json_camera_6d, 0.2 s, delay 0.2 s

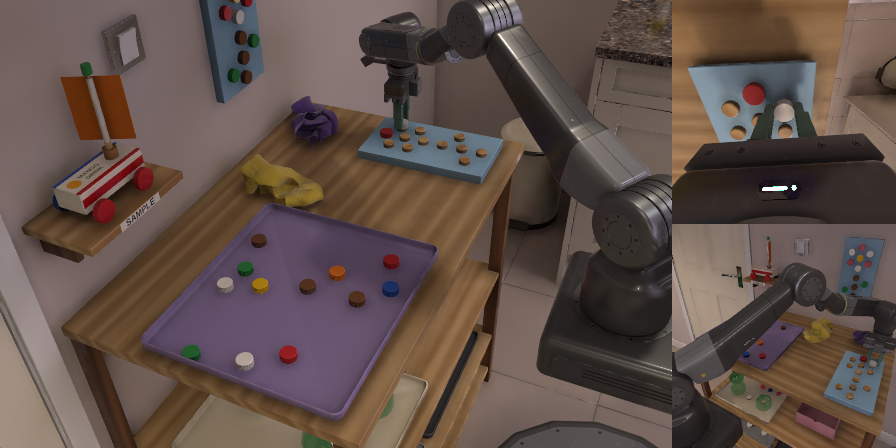R 158 -250 1721, 6 79 61, 40 -58 71, 29. Base. Camera 1750, -6 -79 -61
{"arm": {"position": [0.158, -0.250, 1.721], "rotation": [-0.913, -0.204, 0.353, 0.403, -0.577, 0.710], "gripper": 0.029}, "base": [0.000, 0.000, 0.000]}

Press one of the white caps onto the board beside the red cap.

{"arm": {"position": [0.159, -0.236, 1.732], "rotation": [-0.913, -0.206, 0.352, 0.403, -0.577, 0.710], "gripper": 0.000}, "base": [0.000, 0.000, 0.000]}
